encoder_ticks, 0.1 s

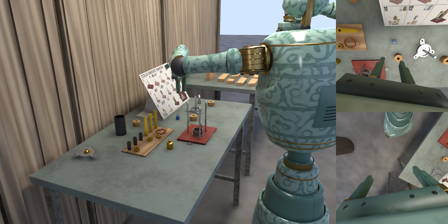R joints 129 44 -91 115 -103 124 -150, 372 -177 417, 0 0 -100, 0 100 0, 110. L joints 83 48 -74 75 117 -114 -84, 556 361 186, -1 1 -100, 54 -84 -1, 40. Torso joints 352. Base. Camera -925 875 654, 90 -26 -36, -29 -96 -4
3512,2550,1013,3352,880,3457,337,110,2987,2596,1204,2897,3383,748,1088,40,352,0,0,2048

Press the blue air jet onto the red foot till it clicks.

3512,2550,1013,3352,880,3457,338,110,2927,2587,1213,2883,3316,818,1045,40,352,0,0,2048
